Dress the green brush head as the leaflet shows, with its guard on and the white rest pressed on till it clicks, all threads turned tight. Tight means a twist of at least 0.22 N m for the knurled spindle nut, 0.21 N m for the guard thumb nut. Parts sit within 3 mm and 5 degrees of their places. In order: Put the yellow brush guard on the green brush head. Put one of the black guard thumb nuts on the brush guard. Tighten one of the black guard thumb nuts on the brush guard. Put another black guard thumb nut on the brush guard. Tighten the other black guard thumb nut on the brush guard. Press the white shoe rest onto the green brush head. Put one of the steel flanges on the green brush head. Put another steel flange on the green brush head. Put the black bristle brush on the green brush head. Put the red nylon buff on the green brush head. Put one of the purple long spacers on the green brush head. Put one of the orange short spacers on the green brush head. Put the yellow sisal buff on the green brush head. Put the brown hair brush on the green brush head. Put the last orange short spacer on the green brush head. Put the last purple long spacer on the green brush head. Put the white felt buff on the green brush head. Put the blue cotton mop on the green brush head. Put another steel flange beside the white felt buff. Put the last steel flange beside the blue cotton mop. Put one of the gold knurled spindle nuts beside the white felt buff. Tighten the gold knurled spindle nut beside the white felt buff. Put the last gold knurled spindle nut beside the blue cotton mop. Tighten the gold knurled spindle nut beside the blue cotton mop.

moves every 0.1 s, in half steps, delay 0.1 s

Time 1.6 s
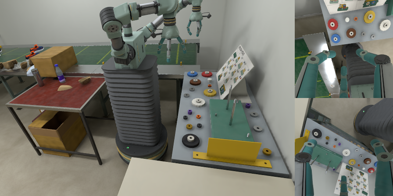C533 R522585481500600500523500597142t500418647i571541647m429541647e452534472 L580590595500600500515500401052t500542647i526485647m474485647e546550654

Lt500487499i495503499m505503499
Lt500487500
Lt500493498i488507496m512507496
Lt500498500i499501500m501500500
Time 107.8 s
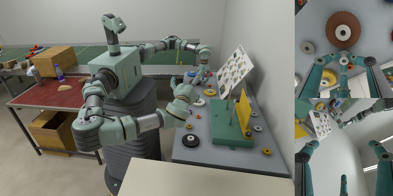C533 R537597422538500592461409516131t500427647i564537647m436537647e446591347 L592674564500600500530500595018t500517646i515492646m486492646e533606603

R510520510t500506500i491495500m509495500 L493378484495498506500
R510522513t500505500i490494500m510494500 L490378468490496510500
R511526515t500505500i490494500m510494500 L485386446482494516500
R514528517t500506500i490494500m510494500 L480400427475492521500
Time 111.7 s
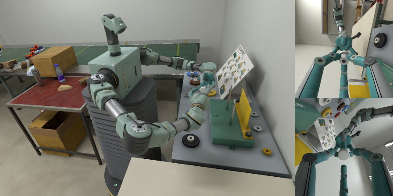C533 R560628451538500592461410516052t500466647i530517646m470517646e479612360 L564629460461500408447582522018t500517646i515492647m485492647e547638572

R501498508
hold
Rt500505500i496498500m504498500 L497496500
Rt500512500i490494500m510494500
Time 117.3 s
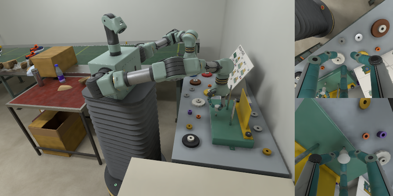C533 R583656453500600500488500599028t500478646i519510646m481510646e518582426 L557639530499600500530500595039t500528646i524486647m476486647e540593596

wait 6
R494498498
hold
hold
R494496498
hold
hold
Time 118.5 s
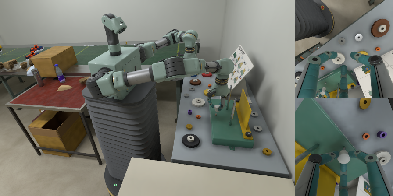C533 R583656453500600500488500599028t500478646i519510646m481510646e518582426 L557639530499600500530500595039t500528646i524486647m476486647e540593596

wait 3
R494508498
R491518498
R491526498
R494526498
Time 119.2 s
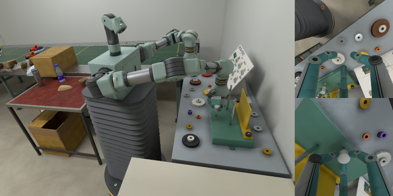C533 R582658453500600500488500599028t500478646i519510646m481510646e518583425 L557639530499600500530500595039t500528646i524486647m476486647e540593596

R496522499
R496518499
R496516499
R496518499
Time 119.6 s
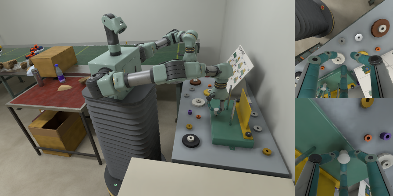C533 R582662453500600500488500599028t500478646i519510646m481510646e519585425 L557639530499600500530500595039t500528646i524486647m476486647e540593596

R496516499e504528501
R496512499e504526501
Re504522501
hold
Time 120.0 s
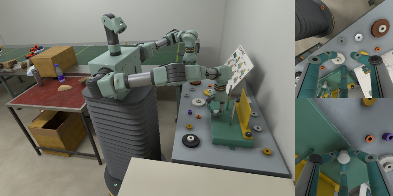C533 R582665453500600500488500599028t500478646i519510646m481510646e519588424 L557639530499600500530500595039t500528646i524486647m476486647e540593596

Ri492493496m509495496
Ri493493497
R496500499
Rt500510496i490492495m511494495
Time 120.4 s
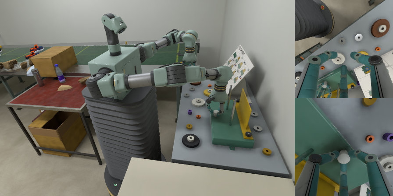C533 R582666453500600500488500599028t500478646i519510645m481510646e519589424 L557639530499600500530500595039t500528646i524486647m476486647e540593596

R496506499t500516493i483489491m517490491
R496514499t500519491i479487488m521487488
R496518499t500521489i476485485m523486485
R496522499t500522489i475485484m524485484
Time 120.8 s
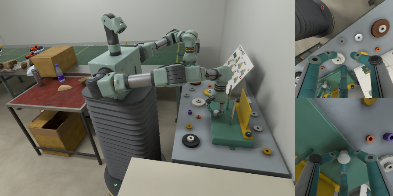C533 R582666453500600500488500599027t500479646i519510645m482510645e519589424 L557639530499600500530500595039t500528646i524486647m476486647e540593596

R496522499t500521489
R496524499i474487484m524486484
hold
hold
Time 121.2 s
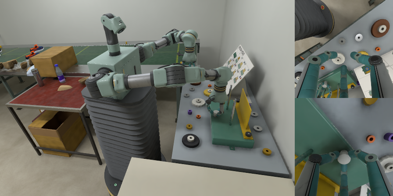C533 R582667452500600500488500599026t500480645i519510644m482511644e520590424 L557639530500600500530500595039t500528646i524486647m476486647e540593596

hold
R494514501
R494506501
R494500501
R494494501
R494492501
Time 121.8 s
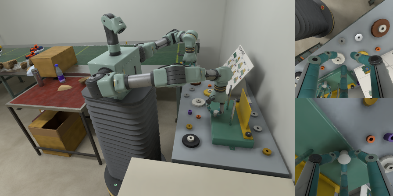C533 R582666452500600500488500599026t500480645i519510644m482511644e519590424 L557639530499600500530500595039t500528646i524486647m476486647e540593596

R494490501
Rt500515493i480490490m518489490
Ri481490490
Rt500518492i478488488m521488488
Rt500520490i475486485m524486485
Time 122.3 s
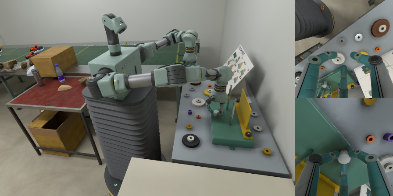C533 R582666452500600500488500599026t500479646i519510645m482511645e519589424 L557639530499600500530500595039t500528646i524486647m476486647e540593596

Rt500521489i474486484m525486484
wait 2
R496484499t500511495i486492493m513492493 L496508499t500509501i508496500m492496500
R494474498t500499500i499500500m501500500 L496518499500502500500t500510501i509495500m491495500
R485454490t500499500i501501500m499501500 L493526499
R472434477t500498500i502501500m498501500 L493528499
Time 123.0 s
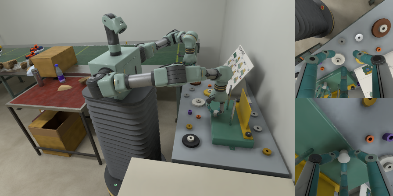C533 R582664453500600500488500599028t500478646i520510646m481511645e519588424 L557641530499600500531500595055t500536647i531483647m469482647e540594597

R446430455500502500500t500494500i505503500m494503500 L491536498
R427430437500504500500t500490501i508505501m491505501 L493544496501502498500
R416428426500506500500t500491501i508505501m492504501 L493552496
R413428420m494503501 L493554496500502500500
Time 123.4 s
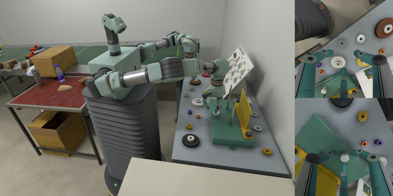C533 R573652445501600500489500599042t500471646i525514646m475515646e514577413 L556648530500600501532499595059t500537647i533481647m467481647e540597597

R410426421500504503500t500497500 L493554499498502499500
R410426421500506503500 L493556499498502499500
R409426422i501501500 L490556500
R412428422500506500500 L491556498500502500500
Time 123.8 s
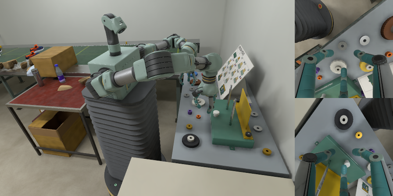C533 R558639431500600500492500600051t500466646i529516646m471516646e502563395 L556658530500600500533500594059t500537647i533481647m467481647e539601598

R412428422 L493550499500502500500
R412428422499506502500 L494542498
R412426422 L494538498
R412426422500504503500 L494534498
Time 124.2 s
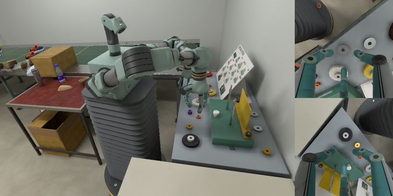C533 R543627417501600500495500600052t500466646i530517646m471517646e486554381 L555668530499600500534500594059t500537647i533481647m467481647e539606598

R412426422502504501500 L496526499500502500500
R412426422502506501500e398468460 L496518499
R412428422 L496512499
R412428422499504502500 L496510499
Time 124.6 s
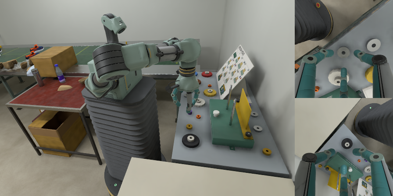C533 R528614403501600500498500600052t500466646i530517646m471517646e467548372 L554673530499600500535500594059t500537647i533481647m467481647e539608598

R412428422499504502500e402492468 L497508500
R412426422499506502500e407504468 L497506500
R412426422e414520466
R414426422499506502500e422526469 L498502499
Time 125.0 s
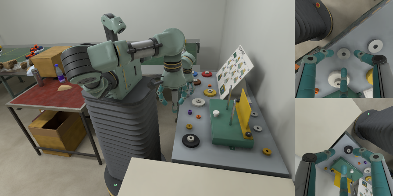C533 R513601389501600500501500600052t500466646i530517646m471517646e448545365 L554674530499600500535500594059t500537647i533481647m467481647e539609598

R416430426e431524474
R421432429499504502500e437514485
R433444442499504502500e451510490
R450456456e468508495
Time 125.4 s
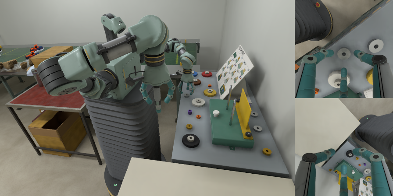C533 R499589375501600500504500600052t500466646i530517646m471517646e434550360 L554675529499600500535500594059t500537647i533481647m467481647e539609597

R471474476
R488486490 L499498502
hold
hold
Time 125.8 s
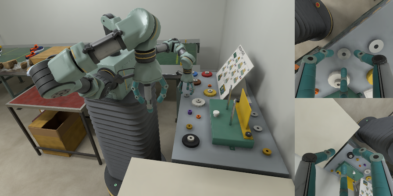C533 R494585371500600500505500600052t500466646i530517646m471517646e429551359 L554675529499600500535500594059t500537647i533481647m467481647e539609597

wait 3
R499498502 L499498502
hold
hold
R499498502 L499512502
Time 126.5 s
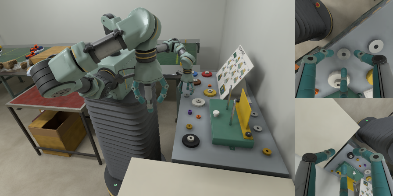C533 R494585371500600500505500600052t500466646i530517646m471517646e429551359 L554675529499600500535500594059t500537647i533481647m467481647e539609597

L497526500
L497534500
L497532500t500495500i496502500m504502500
L499524502t500487500i489506500m511506500
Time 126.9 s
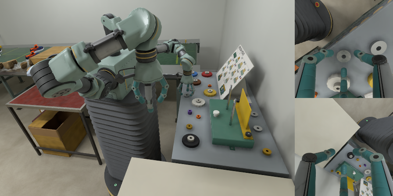C533 R494585371500600500505500600052t500466646i530517646m471517646e429551359 L554679530499600501535500594059t500537647i533481647m467481647e539611597

L499516502i489506500m511506500
Lt500496499i495502499m505503499
L497502500t500494498i492505497m508505497
Lt500491496i489507495m511506495
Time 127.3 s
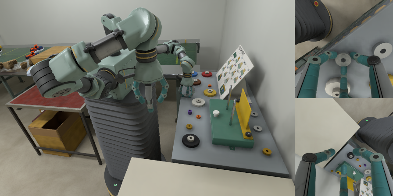C533 R494585371500600500505500600052t500466646i530517646m471517646e429551359 L554682530499600500535500594038t500526647i524486647m476486647e539612597

Li490506496
hold
hold
L500476497m509505497
L504452493
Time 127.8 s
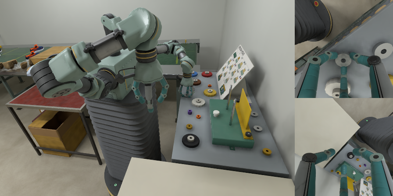C533 R494585371500600500505500600052t500466646i530517646m471517646e429551359 L554683530499600501535500594035t500525646i523487646m478487646e539613597

L518426476500498497500
L531414456e537466461
L544408440500496500500e551460438
L552408431500496500500
